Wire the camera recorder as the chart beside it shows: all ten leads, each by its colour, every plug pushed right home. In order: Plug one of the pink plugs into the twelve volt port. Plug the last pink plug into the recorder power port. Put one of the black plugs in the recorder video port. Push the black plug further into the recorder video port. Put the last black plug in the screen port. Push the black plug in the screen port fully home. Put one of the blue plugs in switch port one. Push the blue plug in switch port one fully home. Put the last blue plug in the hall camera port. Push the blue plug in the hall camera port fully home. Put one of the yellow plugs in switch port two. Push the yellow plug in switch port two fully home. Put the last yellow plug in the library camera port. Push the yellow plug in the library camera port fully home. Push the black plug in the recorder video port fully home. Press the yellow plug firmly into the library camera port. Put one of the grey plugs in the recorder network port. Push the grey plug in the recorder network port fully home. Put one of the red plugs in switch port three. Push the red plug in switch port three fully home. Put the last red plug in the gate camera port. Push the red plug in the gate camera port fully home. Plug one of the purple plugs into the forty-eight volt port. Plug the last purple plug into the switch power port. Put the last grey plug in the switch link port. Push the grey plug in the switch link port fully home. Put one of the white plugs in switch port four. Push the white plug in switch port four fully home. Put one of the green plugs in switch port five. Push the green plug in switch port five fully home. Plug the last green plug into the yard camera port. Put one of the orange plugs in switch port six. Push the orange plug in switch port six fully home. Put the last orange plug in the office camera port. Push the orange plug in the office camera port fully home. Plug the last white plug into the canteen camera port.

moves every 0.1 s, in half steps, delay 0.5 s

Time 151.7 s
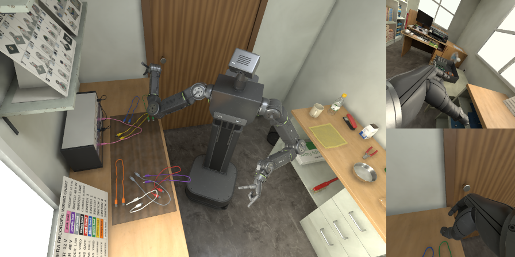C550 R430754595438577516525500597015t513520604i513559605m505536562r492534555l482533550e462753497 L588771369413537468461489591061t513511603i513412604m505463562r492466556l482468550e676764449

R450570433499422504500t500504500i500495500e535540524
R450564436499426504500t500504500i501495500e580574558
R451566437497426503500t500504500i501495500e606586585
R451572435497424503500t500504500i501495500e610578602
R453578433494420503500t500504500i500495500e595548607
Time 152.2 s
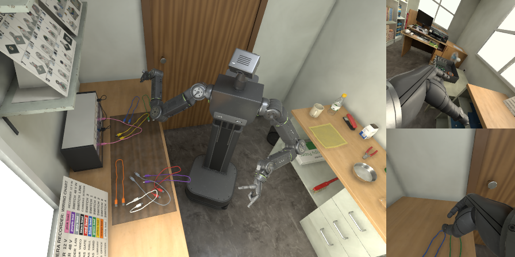C550 R421766582436576488481500598007t513525604i513553605m505536562r492534555l482533550e468760497 L588771368413537468461489591061t513511603i513412604m505463562r492466556l482468550e676764449

R449580428494418503500t500504500i500496499e572522611
R448578429493418502500t500504500e548496611
R450576430494422500500t500502500e521476605
R456572439494432500500t500505498i501494498m500500499r500500499l500500499e498462589
R463568451496446502500t500504498m500500498r500500498l500500498e484456572
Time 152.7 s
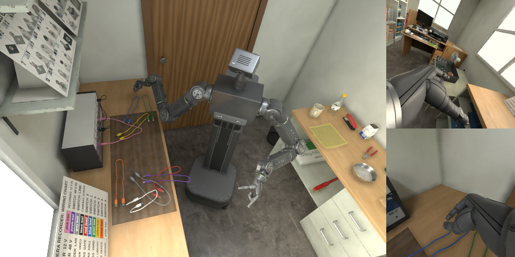C550 R411778569447575460439499579000t513531604i514546606m505536562r492534555l482533550e481772507 L588771368413537468461489591061t513511603i513412604m505463562r492466556l482468550e676764449

R474566463497460500500m500500497r500500497e479460554
R483568477499474501500i501495499l501500498e479466535
R492562488500486500500m500500498r500500498l501500498
R500552494m500500498r500501498l500501498
R500536497
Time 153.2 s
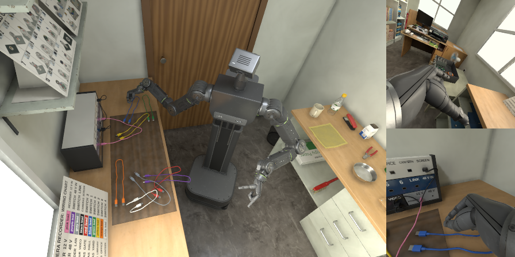C550 R401794554476573436406500535000t513534605i514543605m505536562r492534555l482533550e490771528 L588771369413537468461489592061t513511603i513412604m505463562r492466556l482468550e676764449

hold
hold
hold
hold
hold
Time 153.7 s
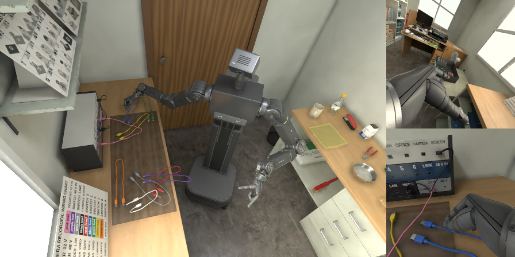C550 R398807549489572431401500516000t512533604i514542605m505536558r492534551l482534547e485765535 L588771369413537468461489591061t513511603i513412604m505463562r492466556l482468550e676764448

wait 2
R507498493501498501500i501496499
R510498482506498500500t501504499
R519498466510498501500
R526498450516496501500
R532500437518496500500
R532502432518496500500
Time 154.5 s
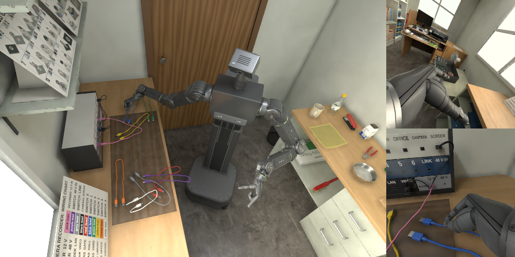C550 R398809549489572432401500517000t512533604i514542605m505536557r492535551l482534546e485765535 L588771369413537468461489591061t513511603i513412604m505463562r492466556l482468550e676764449

R527508441514496499500
R519512452510496501500t500504498
R511516470
R505516483i500497499
R501510493500500500500t500500499i499502500m500500501r500500501l500500501
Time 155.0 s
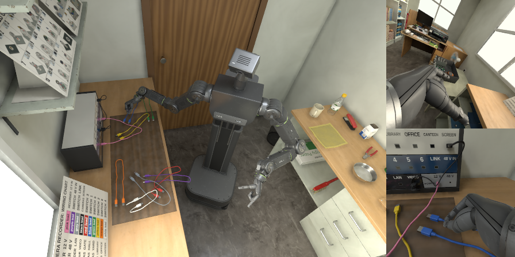C550 R402809541490578439401499515000t513533604i515542605m505536557r492535551l482534546e494774528 L588771369413537468461489591061t513511603i513412604m505463562r492466556l482468550e676764449

Rt500492500i499512501m500500503r500499502
Rt500487501i498519501m500500505r500498503l500500501
Rt500488501r500499503l500500501
Ri499509499l500500501
Rr500501502l501499503
